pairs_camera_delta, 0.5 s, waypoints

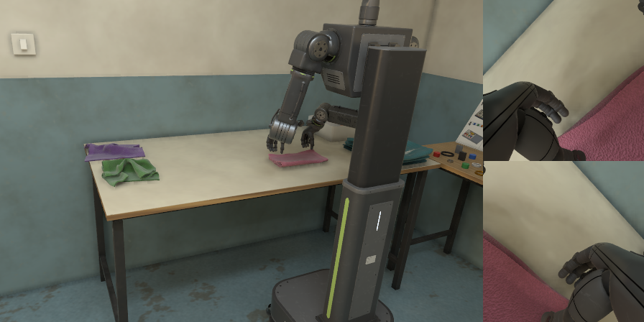R 324 -71 1956, 1 97 22, -45 -19 87, 46, tips 12 10 104, 17 68 106, 3 69 105, -10 69 102, -23 71 91. L 172 -51 1880, 1 98 22, 44 19 -88, 45, tips 12 -11 104, 18 -68 105, 3 -68 105, -11 -69 102, -23 -71 92. Base. Camera 658, 6 -93 -36

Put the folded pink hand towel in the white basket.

R: position x=+0 y=+30 z=+9 grip=+1 thumb thumb_x=+0 thumb_y=+0 thumb_z=+0 index index_x=+0 index_y=+0 index_z=+0 middle middle_x=+0 middle_y=-1 middle_z=+0 ring ring_x=+0 ring_y=+0 ring_z=+0 little little_x=+0 little_y=+0 little_z=+0 | L: position x=-1 y=+31 z=+9 grip=+1 thumb thumb_x=+0 thumb_y=+0 thumb_z=+0 index index_x=+0 index_y=+0 index_z=+0 middle middle_x=+0 middle_y=+0 middle_z=+0 ring ring_x=+0 ring_y=+0 ring_z=+0 little little_x=+0 little_y=+0 little_z=+0 | base forward=+0 left=+0 turn_left=+0.0
